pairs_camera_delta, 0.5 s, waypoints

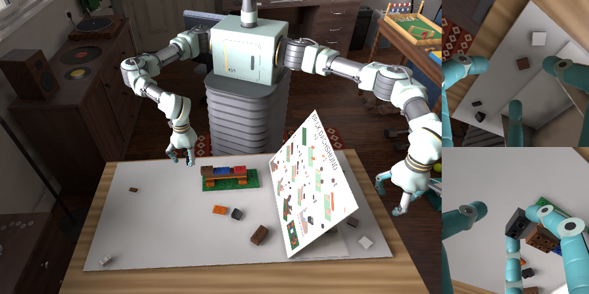R -127 45 1103, 5 73 69, 99 -10 3, 43, tips 0 -43 145, 22 9 150, -21 9 150. L 506 155 836, 5 73 68, -38 65 -66, 66, tips 0 41 143, 35 -20 143, -35 -20 143. Base. Camera 906, -5 -73 -68

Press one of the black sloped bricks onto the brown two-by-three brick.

R: position x=+52 y=+13 z=-16 rotation rx=+0.0 ry=+2.0 rz=+1.8 grip=-15 index index_x=-11 index_y=-1 index_z=-3 middle middle_x=+11 middle_y=-2 middle_z=-3 | L: position x=+0 y=+0 z=+0 thumb thumb_x=+0 thumb_y=+0 thumb_z=+0 index index_x=+0 index_y=+0 index_z=+0 middle middle_x=+0 middle_y=+0 middle_z=+0 | base forward=+0 left=+0 turn_left=+0.0
